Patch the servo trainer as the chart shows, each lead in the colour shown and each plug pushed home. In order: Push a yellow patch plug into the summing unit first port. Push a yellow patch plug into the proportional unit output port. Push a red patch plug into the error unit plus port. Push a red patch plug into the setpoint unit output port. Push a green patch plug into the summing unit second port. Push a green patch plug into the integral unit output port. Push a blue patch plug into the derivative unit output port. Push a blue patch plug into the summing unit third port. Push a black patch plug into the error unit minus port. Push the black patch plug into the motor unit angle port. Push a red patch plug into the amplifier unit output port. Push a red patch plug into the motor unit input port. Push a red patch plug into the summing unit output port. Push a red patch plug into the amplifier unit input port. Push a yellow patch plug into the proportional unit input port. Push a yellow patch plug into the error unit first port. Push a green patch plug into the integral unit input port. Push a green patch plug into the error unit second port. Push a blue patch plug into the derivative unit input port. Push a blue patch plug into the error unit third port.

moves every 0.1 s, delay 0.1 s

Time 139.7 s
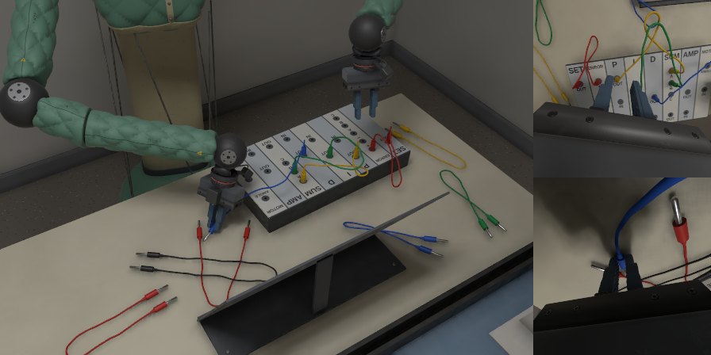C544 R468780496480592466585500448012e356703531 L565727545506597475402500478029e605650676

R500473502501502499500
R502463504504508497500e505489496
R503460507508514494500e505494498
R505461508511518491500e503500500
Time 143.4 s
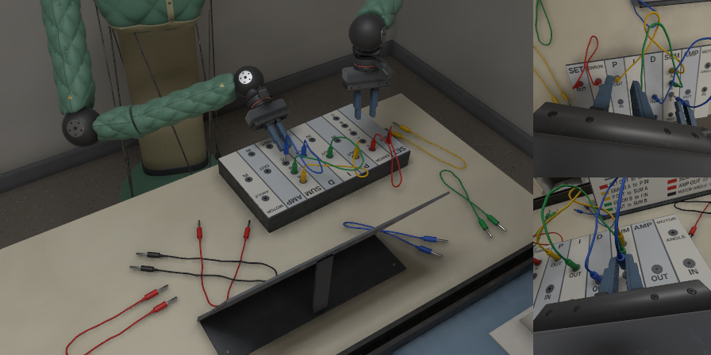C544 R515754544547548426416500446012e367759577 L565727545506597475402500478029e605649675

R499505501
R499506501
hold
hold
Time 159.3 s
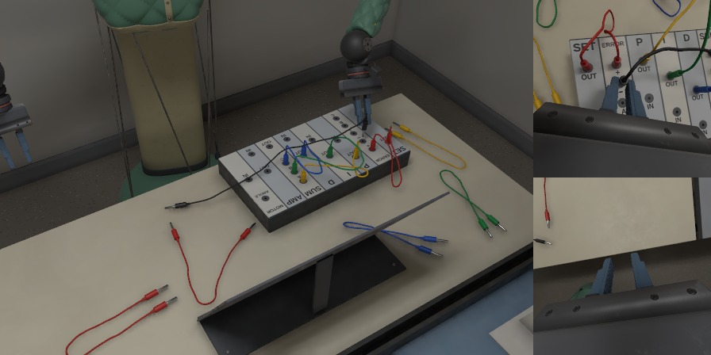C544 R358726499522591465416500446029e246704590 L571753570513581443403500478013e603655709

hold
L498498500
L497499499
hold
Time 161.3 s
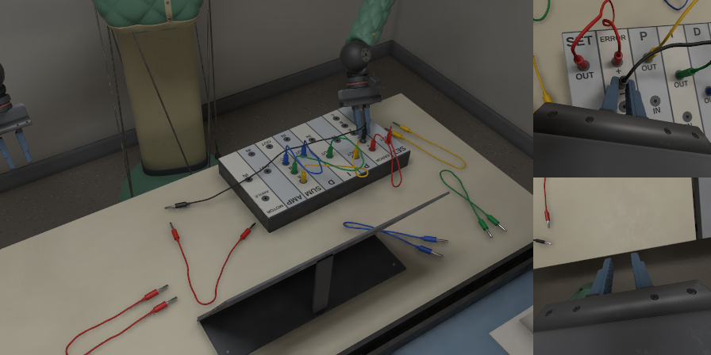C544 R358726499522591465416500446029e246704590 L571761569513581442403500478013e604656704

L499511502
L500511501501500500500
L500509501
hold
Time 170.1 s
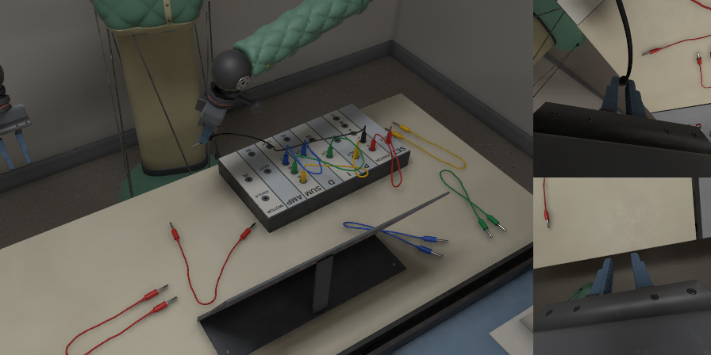C544 R357727499522591465416500446029e245704590 L466719515468594508476500403013e575641596

L548475478495512485500e494479497
L549478473495512485500
L550485471494512485500
L550490470493512486500
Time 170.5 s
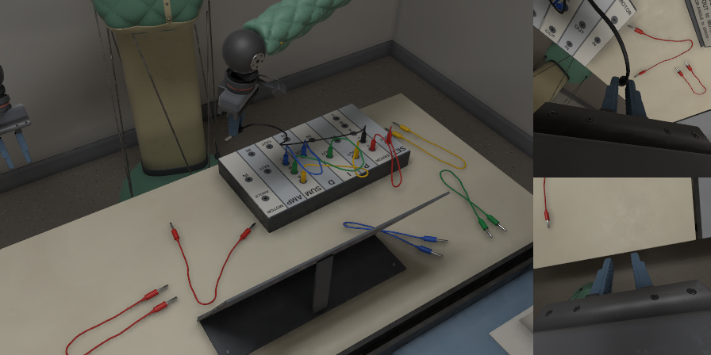C544 R357726499522591465416500446029e245703590 L487706505491600504459500409013e574630597

L551496471492512487500e496495496
L551502474491512486500e498497498
L539519488491512487500e502505501
L525535503490512487500e505512503
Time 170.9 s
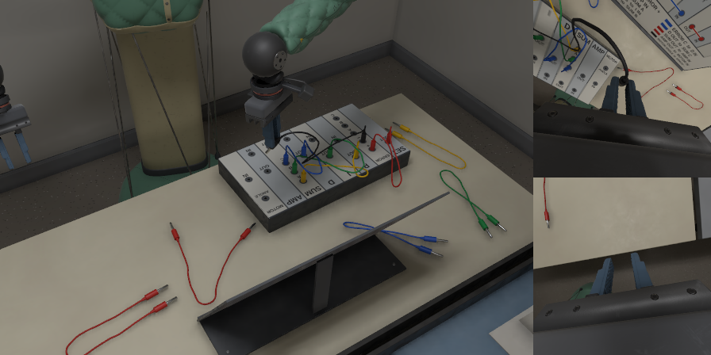C544 R358726499522591465416500446029e245703590 L508705492511599493443500418013e575626599

L504542519489512488500e505514503
L485542529489512488500e502514499
L478542532489512489500e499517495
L477542531489512490500e498519493
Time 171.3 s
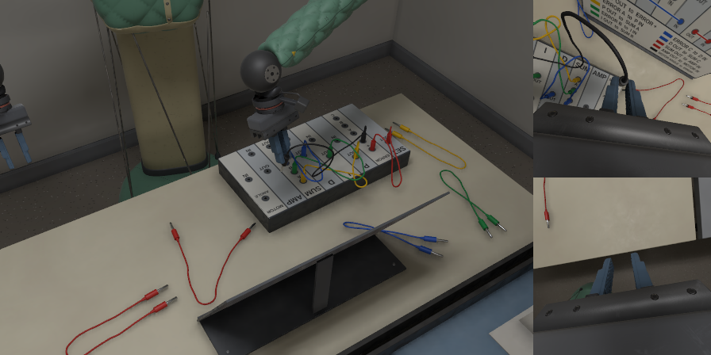C544 R358726499522591465416500446029e245703590 L512720496524594476431500428013e578630602

L480543529490512491500e498523492
L484541524490510493500e495525490
L491538515493507496500e496525491
L496534508496504498500e494524490
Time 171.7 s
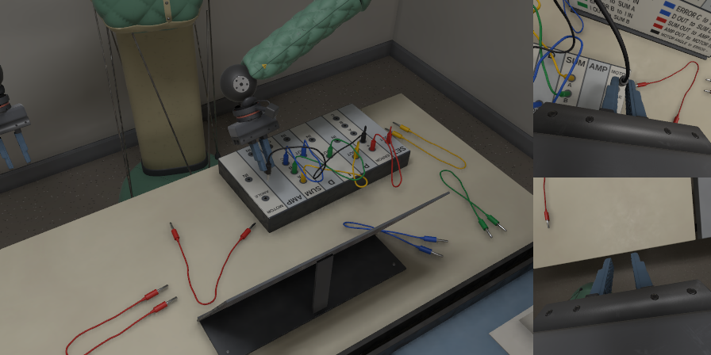C544 R357726499522591465416500446029e245703590 L503738509531585457419500442013e578639600

L499524504498502499500e494516491
L500519503
L500508501
hold
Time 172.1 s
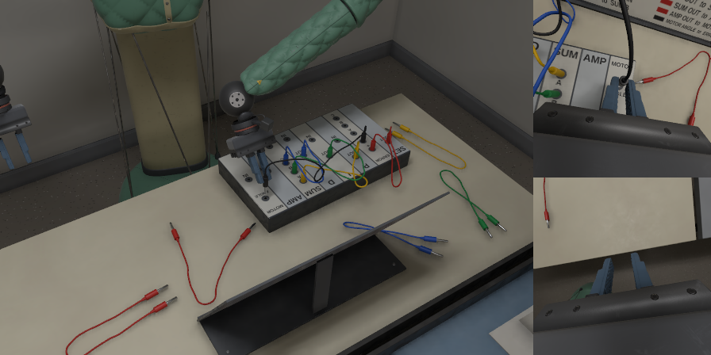C544 R358726499522591465416500446029e245703590 L501753511532581450416500446013e577646598

hold
hold
L501501501
L502504501
L502505501
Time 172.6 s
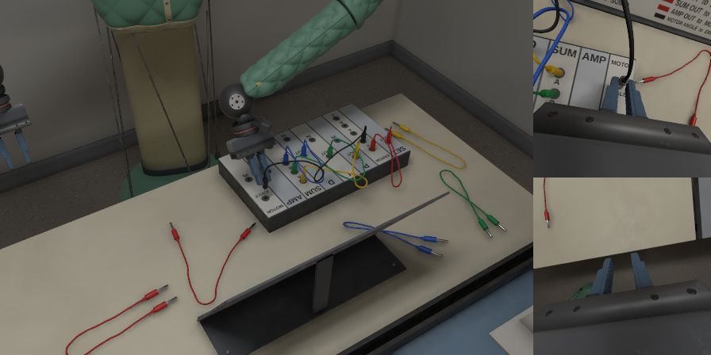C544 R357726499522591465416500446029e245703590 L501754511532581450416500446013e577647598

L501505501
L500505502
L500506502
hold
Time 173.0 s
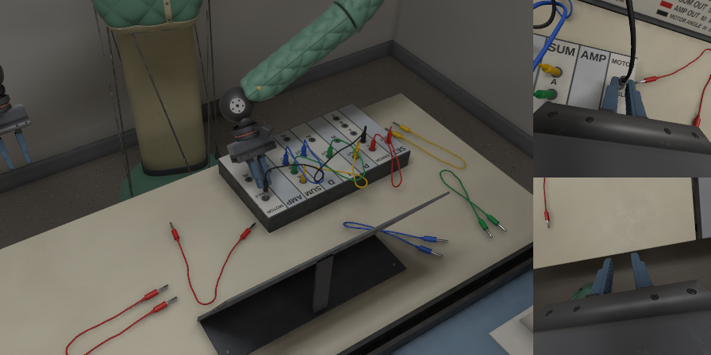C544 R357726499522591465416500446029e245703590 L501756511532581451416500446013e576649598

L501500501
hold
hold
L501504501e494502493
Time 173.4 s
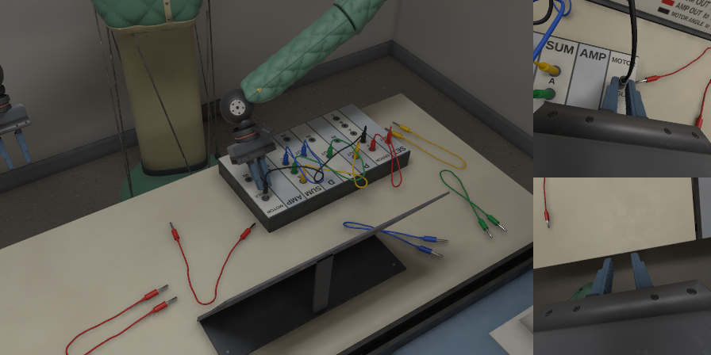C544 R357726499522591465416500446029e245703590 L501758511531581451416500446013e576650597

L501509501
L501510501
L501511501
L501510501
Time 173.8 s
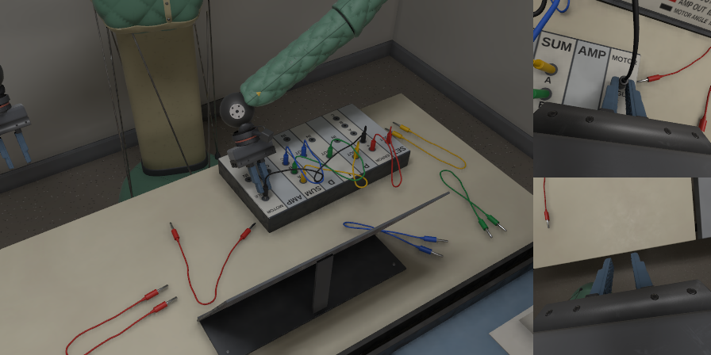C544 R357726499522591465416500446029e245703590 L501761512532581450416500446013e575651596

L501511501
L501512501
L501510501
hold
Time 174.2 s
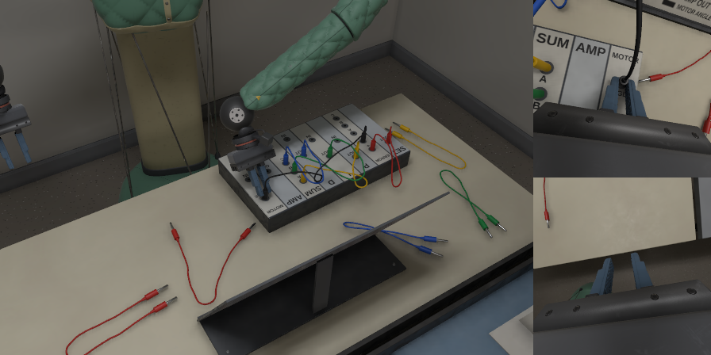C544 R358726499522591465416500446029e245703590 L501764511532580450416500446013e575653596

hold
L501502501
L501498501
L501497501e497496496
Le496497495
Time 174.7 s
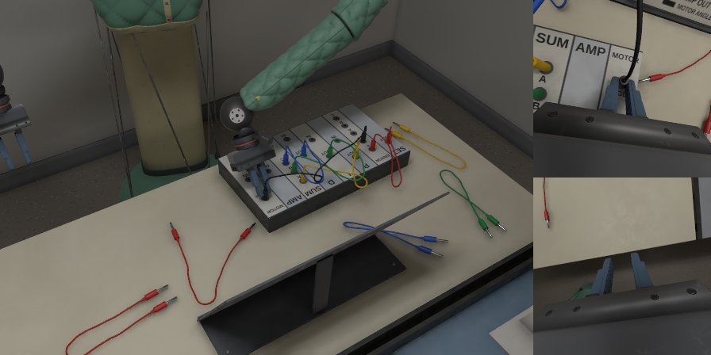C544 R357727498522591465416500446029e245703590 L501764511532581450416500446013e575653596

hold
hold
hold
hold
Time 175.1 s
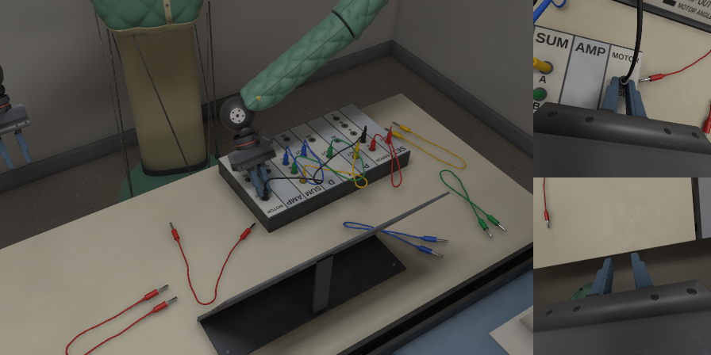C544 R357726499522591465416500446029e245704590 L501764511531581451416500446013e575652596

hold
L501497502500500499516
hold
hold
hold
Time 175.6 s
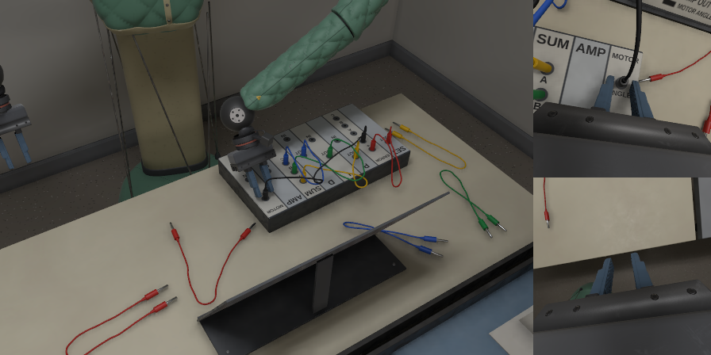C544 R357726499522591465416500446029e245704590 L501763511532581451416500446029e575652596

hold
hold
L497487505
L494473510
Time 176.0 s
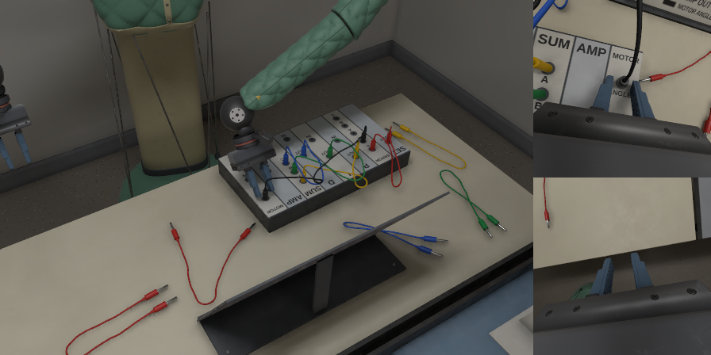C544 R358726499522591465416500446029e245704590 L501763512532581451416501446029e575652596

L493461513500500501500e503480505
L494454514502502502500e504474508
L495455510508507505500e508471514
L496459505515513508500e507469515
